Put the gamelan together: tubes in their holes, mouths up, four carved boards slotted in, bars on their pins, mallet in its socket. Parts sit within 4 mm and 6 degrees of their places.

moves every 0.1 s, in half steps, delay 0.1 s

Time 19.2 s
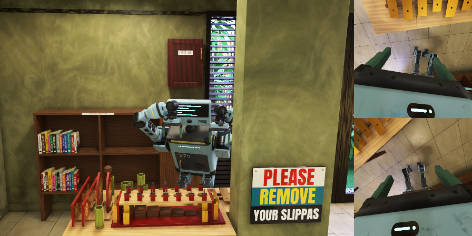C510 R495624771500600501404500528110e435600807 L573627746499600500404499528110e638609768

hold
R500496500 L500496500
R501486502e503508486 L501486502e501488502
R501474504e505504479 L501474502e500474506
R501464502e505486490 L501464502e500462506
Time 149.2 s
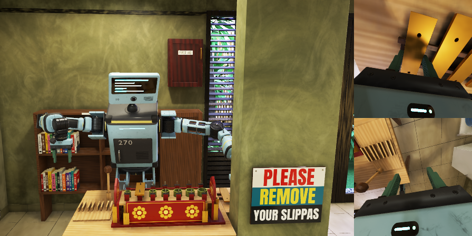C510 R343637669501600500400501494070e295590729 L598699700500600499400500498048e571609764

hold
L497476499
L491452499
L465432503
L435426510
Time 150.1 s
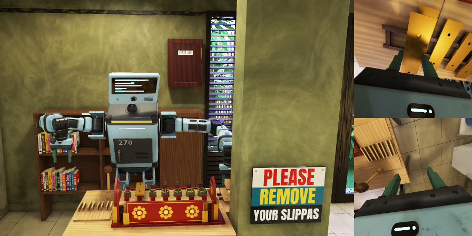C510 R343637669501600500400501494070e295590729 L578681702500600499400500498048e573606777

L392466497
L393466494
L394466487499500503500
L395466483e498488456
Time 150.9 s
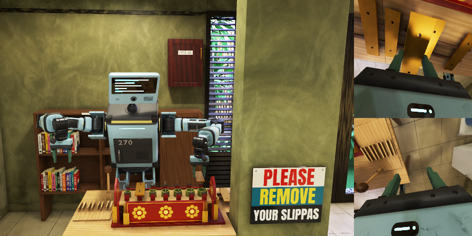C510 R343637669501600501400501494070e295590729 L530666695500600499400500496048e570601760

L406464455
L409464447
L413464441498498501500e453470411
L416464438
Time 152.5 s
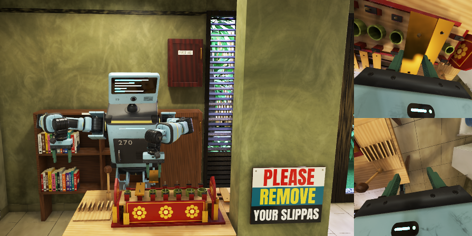C510 R343637669501600501400501494070e295590729 L470651635499600500400499494048e510594702

L506530498e501516497
L504508500500498500500e503502503
hold
hold
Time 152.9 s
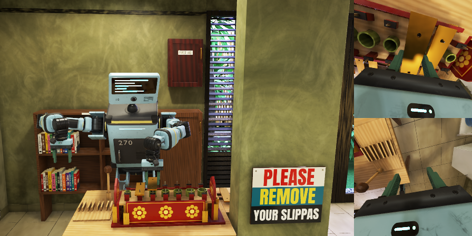C510 R343637669501600500400501494070e295590729 L471655635499600499400499493048e510596702

hold
L501498504
L501500504
L503504501
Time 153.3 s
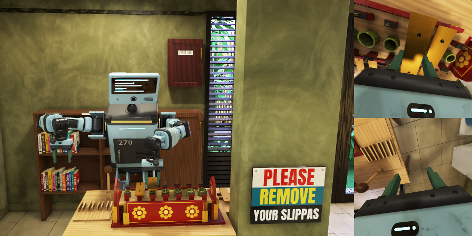C510 R343637669501600501400501494070e295590729 L471655635500600500400500493048e511596702

L500506500
L500506500
L500506500
L501508502
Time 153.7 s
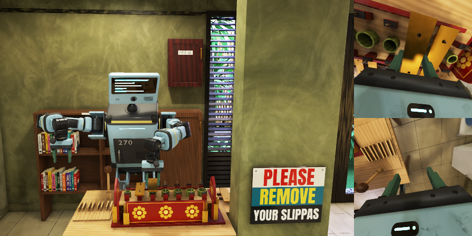C510 R343637669501600501400501494070e295590729 L471657635500600500400500493048e511597702

L501508502
L500508500
L500506500
L498506501
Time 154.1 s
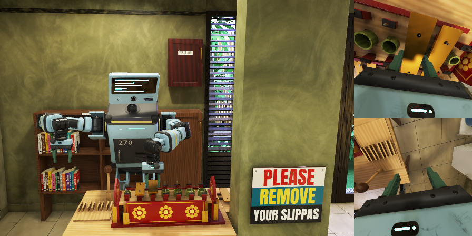C510 R343637669501600500400501494070e295590729 L471660635500600500400499493048e511599702

L498506501
L500508500
L500506500
L501502502
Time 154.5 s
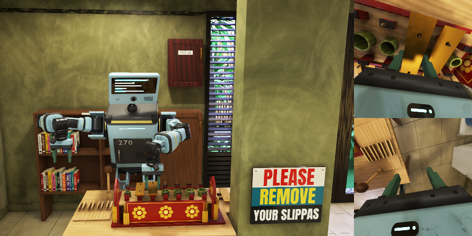C510 R343637669501600500400501494070e295590729 L471662635500600500400500493048e511600702

hold
hold
hold
L500502500500500500510
L500502500500500500505
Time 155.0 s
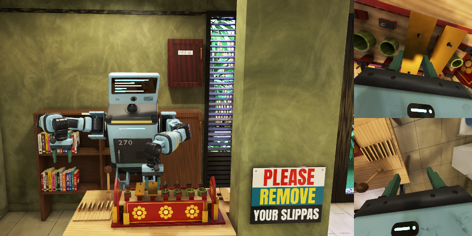C510 R343637669501600500400501494070e295590729 L471662635500600500400499493048e511600702

hold
hold
L500488500
L500466500
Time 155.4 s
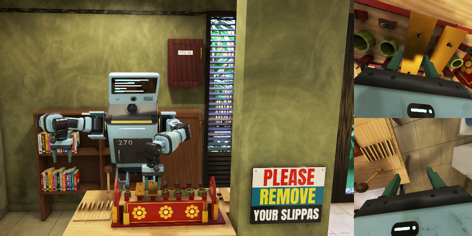C510 R343637669501600500400501494070e295590729 L471662635500600500400500493053e511600702

L500442511
L503430531500502500500e534454517
L509450557500502500513e556460523
L514492582500502500500e577478533
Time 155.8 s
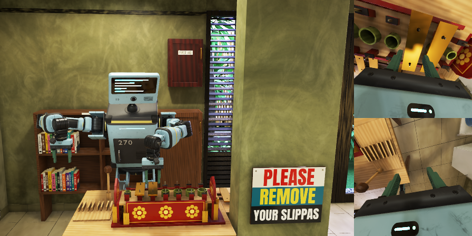C510 R343637669501600500400501494070e295590729 L472649642500600499400499494053e518592705

L516528597
L515542601502502499500
L515544599
L515546601502502499500e562512538
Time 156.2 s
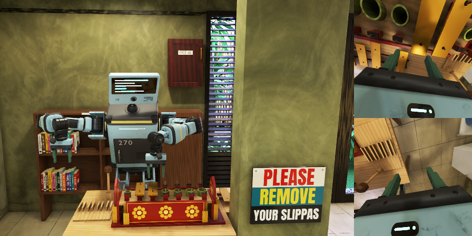C510 R343637669501600500400501494070e295590729 L475656660500600499400500495066e534593712

L515544601501504502500e556510539
L515544599e549510537
L514546598502502499500
L513550596502502499500
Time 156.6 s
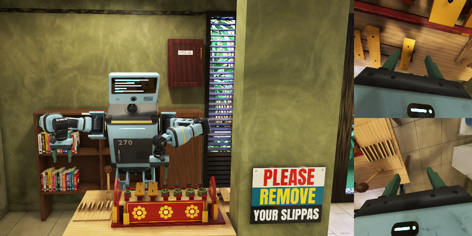C510 R343637669501600500400501494070e295590729 L479665682500600499400500497066e545596720

L512562581
L510582560
L505584536
L501570515e496532495
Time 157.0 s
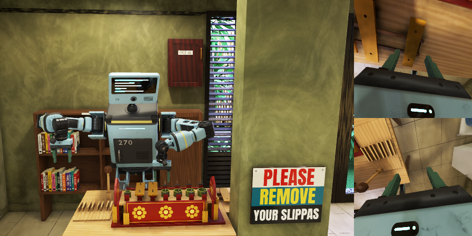C510 R343637669501600500400501494070e295590729 L481683698500600499400500497066e550604724

L499546503500502500500e493516492
L500520500
hold
hold
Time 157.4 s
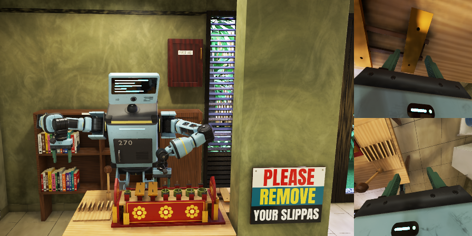C510 R343637669501600500400501494070e295590729 L481689698500600499400500498066e549606723

hold
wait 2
L499498498
hold
hold
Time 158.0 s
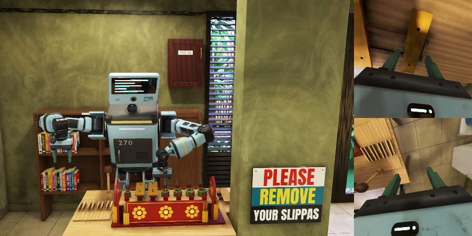C510 R343637669501600500400501494070e295590729 L481689698500600499400500498066e549606723

hold
L502520499
L501540497
L500548500
L500542500
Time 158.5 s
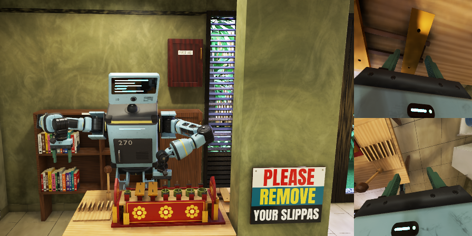C510 R343637669501600500400501494070e295590729 L481694697500600499400500498066e548610722

L501526502
hold
hold
L500500500500500500472
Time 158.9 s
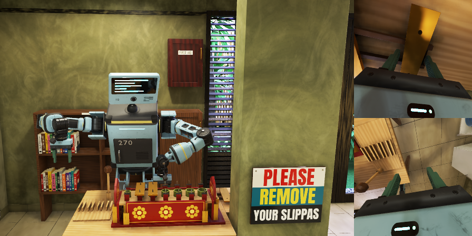C510 R343637669501600500400501494070e295590729 L481699698500600499400500498066e547612722

hold
hold
hold
hold
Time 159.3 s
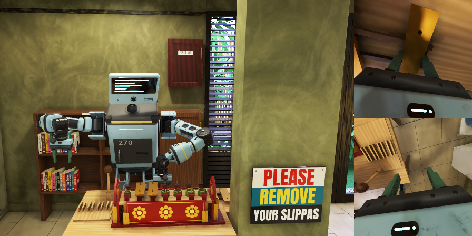C510 R343637669501600500400501494070e295590729 L481699698500600499400500498050e547612722

hold
L500476500
L499450498
L499416496e512452508
L498394501e513444512
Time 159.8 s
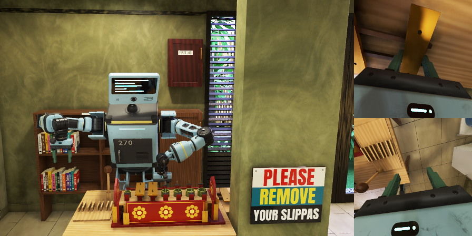C510 R343637669501600500400501494070e295590729 L481692698500600500400500498050e549607723

L498384501e515440516
L501386497e513444517
L505392485e508446514
L510402470500498500500e504454511
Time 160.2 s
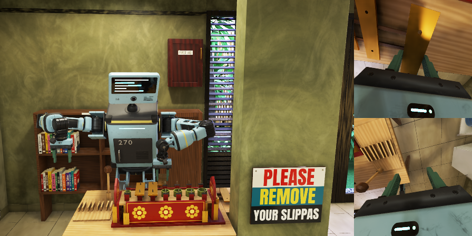C510 R343637669501600501400501494070e295590729 L481668697500600499400500498050e551595727

L520426441e500468504
L532452415500498500500e492484495
L537470402e489492487
L539480399497498499500e482496481
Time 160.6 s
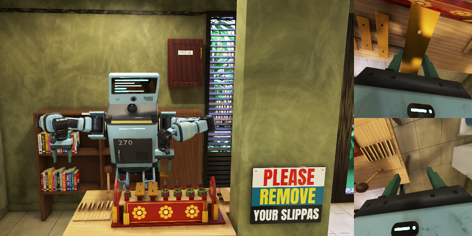C510 R343637669501600500400501494070e295590729 L487655683500600500400500497050e550591726

L539484399497496499500e478496476
L539484399e471498470
L539484399500498500500e462500468
L539486399500498500500e459504465
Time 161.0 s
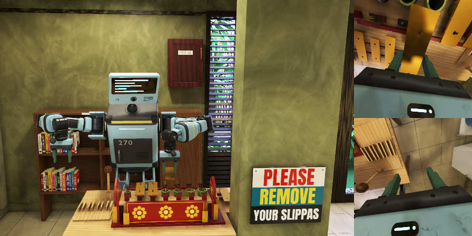C510 R343637669501600500400501494070e295590729 L495652662500600500400500495050e544591720

L540490397497496499500e450508459
L538500404e446514459
L528512427e452516465
L515526456e465516477
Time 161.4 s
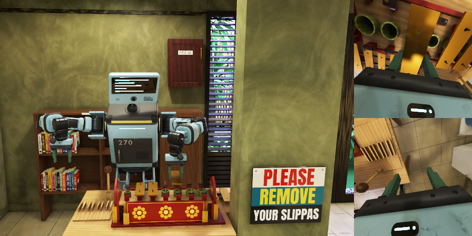C510 R343637669501600501400501494070e295590729 L503651641499600500400499493050e533594711

L507518480
hold
hold
hold
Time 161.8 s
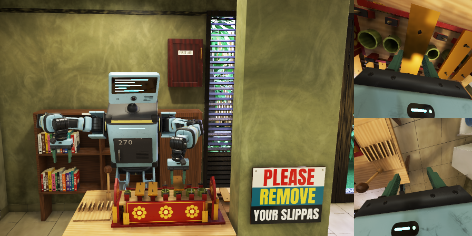C510 R343637669501600501400501494070e295590729 L504655637500600499400500493050e531595710

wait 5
L498498501
L498500501
L498504501
L500504500
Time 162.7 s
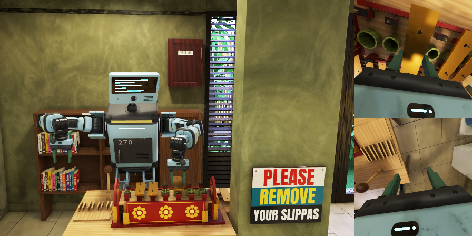C510 R343637669501600500400501494070e295590729 L504656637500600499400500493050e531596710

L501506502
L501506502
L500506500
L498506501
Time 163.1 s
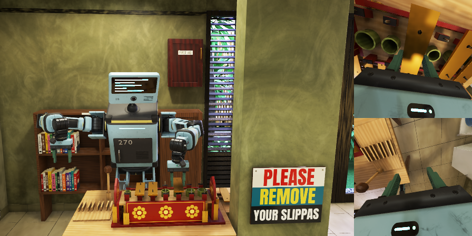C510 R343637669501600500400501494070e295590729 L504658637500600499400500493050e531597710

L498506501
L500506500
L500506500
L498506501
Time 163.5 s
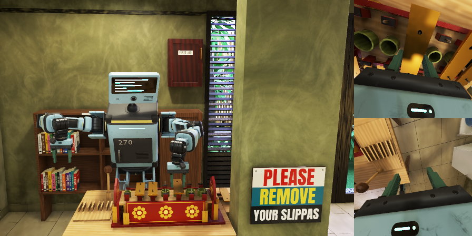C510 R343637669501600500400501494070e295590729 L504660637500600499400500493050e531598710

L498506501
L500506500
L501504502
hold
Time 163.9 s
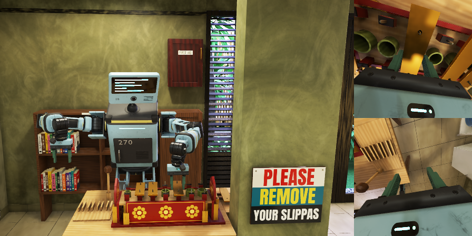C510 R343637669501600500400501494070e295590729 L504662637500600499400500493050e531599710

hold
L500496500
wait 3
L500500500500500500510
L500500500500500500505
hold
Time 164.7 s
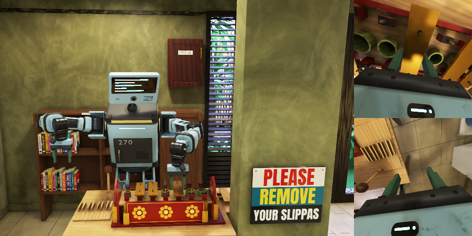C510 R343637669501600500400501494070e295590729 L504662637500600499400500493055e531599710

hold
L500500500
L500476500
L501448502
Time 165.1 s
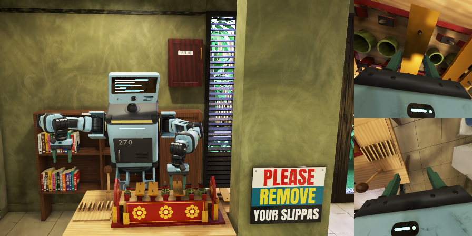C510 R343637669501600501400501494070e295590729 L504660637500600499400500493055e531599710

L507434523
L512440553500500500510
L522470579e572476554
L530510594e578490564
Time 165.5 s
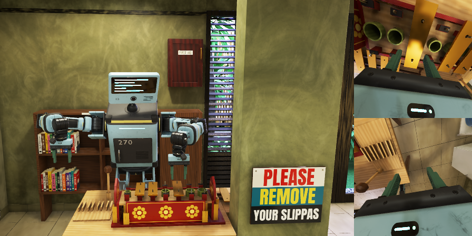C510 R343637669501600500400501494070e295589729 L507649647500600498400500493065e541592717

L538534599503502501500
L544542597
L549544593
L555542588500502500500
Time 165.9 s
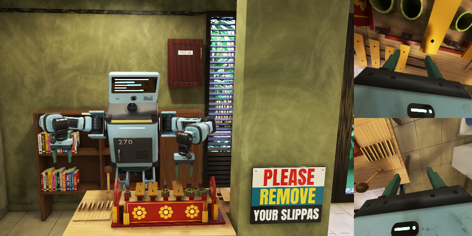C510 R343637669501600501400501494070e295589729 L517658670500600499400500495065e557595733

L562542583
L569544579
L574542570502502499500
L580540563
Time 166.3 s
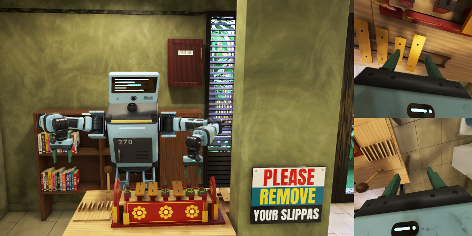C510 R343637669501600500400501494070e295589729 L533667686500600499400500496065e567600752

L584542558500502500500
L589542554501502502500
L590548545
L585556536500502500500
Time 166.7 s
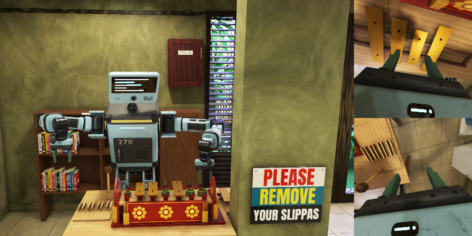C510 R343637670501600500400501494070e295589729 L550676696499600499400499497065e572604768

L561564524
L535566514
L517544504
L504516500
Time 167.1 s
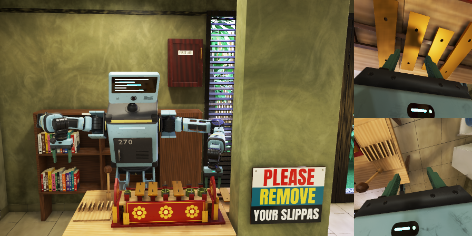C510 R343637669501600500400501494070e295589729 L559688699500600499400500498065e572606771

hold
hold
L502518499
L502538499
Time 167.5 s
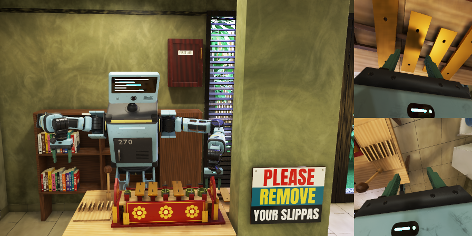C510 R343637669501600500400501494070e295589729 L559690699500600499400500498065e572607770

L500548500e498502477
L500544500
L501524497499500498500
hold
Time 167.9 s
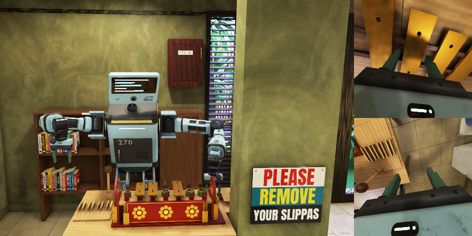C510 R343637669501600500400501494070e295590729 L560699699500600499400500498065e572607766

hold
L500500500500500500472
L500500500
hold
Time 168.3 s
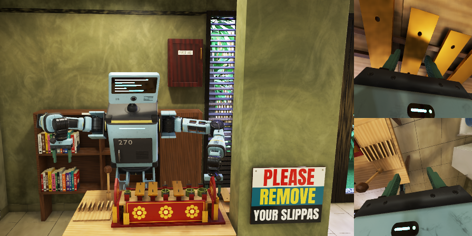C510 R343637669501600500400501494070e295590729 L560699699501600499400501498050e572607766

hold
hold
hold
L499468498
L499434498
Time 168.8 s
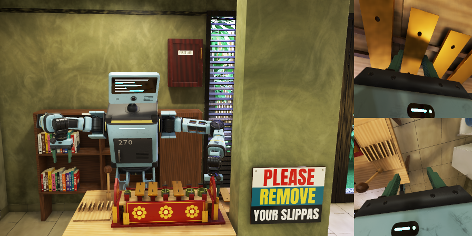C510 R343637669501600501400501494070e295590729 L560697699501600500400501498049e572607767

L499404496
L498388501
L500380500
L499384496
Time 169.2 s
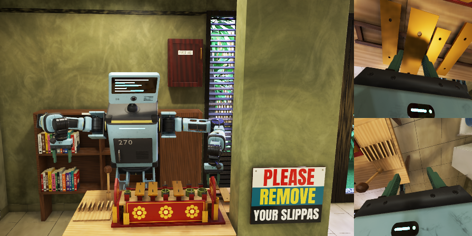C510 R343637669501600500400501494070e295590729 L559675699501600499400501498049e573604774

L486392486
L470402473
L447432452
L427462434500498500500e486474420
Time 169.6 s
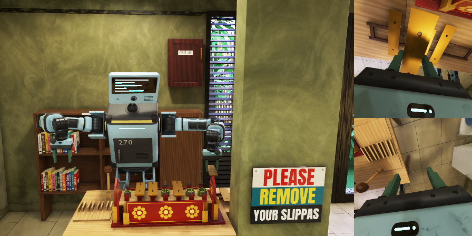C510 R343637670501600500400501494070e295590729 L553655694500600499400500498049e572601769

L418484426e477474408
L417488425e471476408
L417492429500498500500e466480410
L416490427e460480413
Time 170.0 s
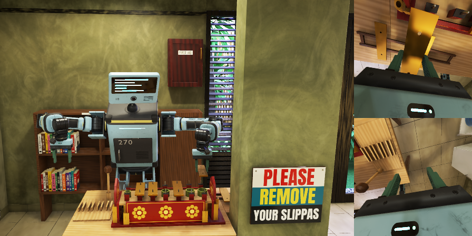C510 R343637669501600501400501494070e295590729 L535653678500600500400500496049e566596749

L418492426498498501500
L418492426
L416492427
L416494427500498500500
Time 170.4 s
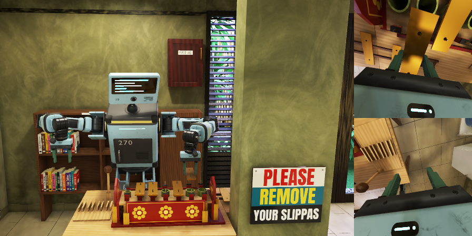C510 R343637669501600500400501494070e295590729 L515652660500600500400500495049e554594730

L417492425
L418492426e419492428
L418492426497498499500e412494433
L421496429e407502437
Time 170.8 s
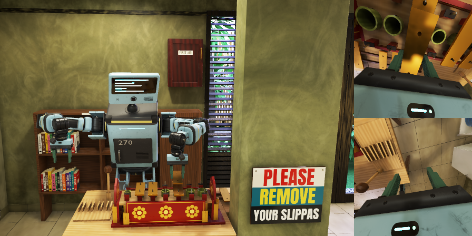C510 R343637669501600500400501494070e295590729 L499652646500600500400500493049e536593714

L432510440e417512451
L450520455e436516467
L476516477e466510483
Le489500494
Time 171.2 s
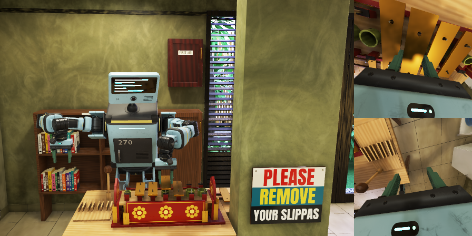C510 R343637669501600501400501494070e295590729 L487655636500600500400500493049e522596706

L503494501
hold
hold
L500496500500498500500
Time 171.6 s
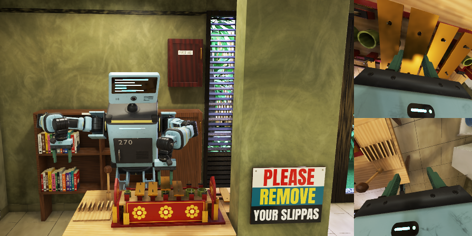C510 R343637669501600501400501494070e295590729 L488655636500600499400500493049e522596706

hold
L501500502
L501504502498500501500
L503506501
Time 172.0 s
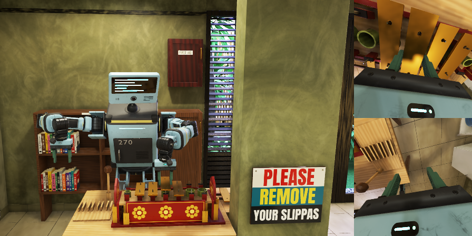C510 R343637669501600501400501494070e295590729 L488656636500600499400500492049e522597706

L502506499
L500508500
L498508501
L499506503
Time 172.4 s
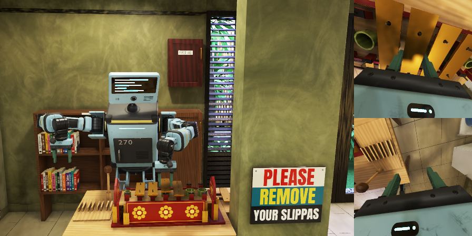C510 R343637669501600501400501494070e295590729 L488659636500600498400500492049e522598706

L501506502
L500506500
L500506500
L500506500
